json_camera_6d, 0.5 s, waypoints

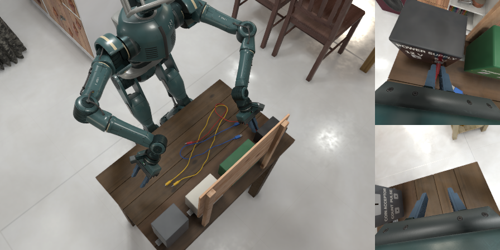R -202 227 1387, -45 73 51, -65 -66 38, 50. L 323 18 1600, 42 76 49, -71 61 -35, 10. Base. Camera 2246, 0 -50 -87
{"right": {"position": [-0.202, 0.227, 1.387], "rotation": [-0.619, 0.160, -0.769, -0.646, -0.661, 0.383], "gripper": 0.050}, "left": {"position": [0.323, 0.018, 1.600], "rotation": [0.563, 0.198, -0.802, -0.709, 0.613, -0.347], "gripper": 0.010}, "base": [0.000, 0.000, 0.000]}

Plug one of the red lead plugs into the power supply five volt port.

{"right": {"position": [-0.202, 0.227, 1.387], "rotation": [-0.619, 0.160, -0.769, -0.646, -0.662, 0.382], "gripper": 0.050}, "left": {"position": [0.340, 0.026, 1.590], "rotation": [0.543, 0.167, -0.823, -0.710, 0.615, -0.343], "gripper": 0.000}, "base": [0.000, 0.000, 0.000]}
